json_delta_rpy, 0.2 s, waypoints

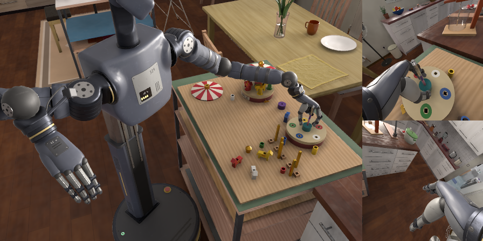R 304 -408 1329, 0 0 -100, 100 0 0, 96, tips 15 -12 123, 21 106 124, 4 106 125, -13 107 122, -28 104 102. L 551 543 952, 22 -33 -92, -83 -55 0, 40, tips 15 -18 125, 24 -72 125, 6 -73 126, -10 -43 55, -22 -42 50. Base. Camera 796 -569 1903, -51 54 -67, 76 65 -5

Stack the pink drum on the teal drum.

{"right": {"position": {"x": -0.2, "y": -0.1, "z": 0.0}}, "left": {"position": {"x": -8.3, "y": 6.8, "z": 10.9}, "rotation": {"roll": -0.4, "pitch": 0.3, "yaw": 7.0}, "grip": 0.62, "thumb": {"thumb_x": 0.0, "thumb_y": 8.7, "thumb_z": 0.0}, "index": {"index_x": -0.1, "index_y": -11.6, "index_z": 0.0}, "middle": {"middle_x": 0.0, "middle_y": -11.0, "middle_z": 0.0}, "ring": {"ring_x": 0.0, "ring_y": 2.0, "ring_z": 4.0}, "little": {"little_x": 0.0, "little_y": 1.0, "little_z": 3.0}}, "base": {"forward": -0.2, "left": 0.0, "turn_left": 0.0}}
